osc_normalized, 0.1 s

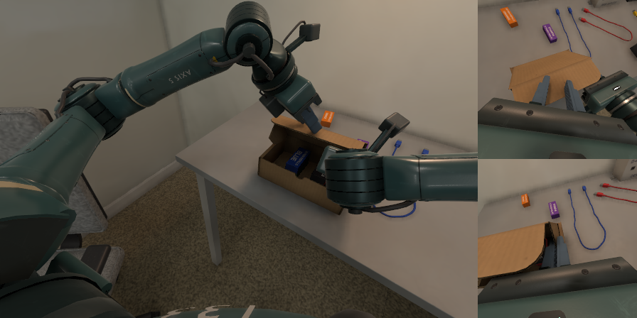R 504 -31 115, 83 -14 -53, -16 -99 1, 2. L 497 83 193, 46 -45 -77, -68 -73 2, 30. Base. Camera 105 38 414, 67 34 -65, 46 -89 0

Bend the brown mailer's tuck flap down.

[0.000, 0.000, 0.000, 0.000, 0.000, 0.000, 1.00, 0.000, 0.000, 0.000, 0.000, 0.000, 0.000, 0.45, 0.000, 0.000, 0.000]
